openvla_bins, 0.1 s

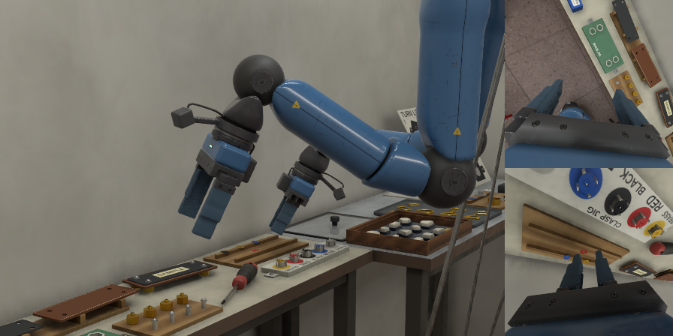R 57 132 1905, -47 87 10, 8 16 -98, 26. L -83 74 1246, -41 90 10, -27 -23 93, 94. Base. Camera 504, -1 -99 -16

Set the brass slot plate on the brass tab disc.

121 128 128 129 114 128 71 128 128 128 128 128 128 255 128 128 128
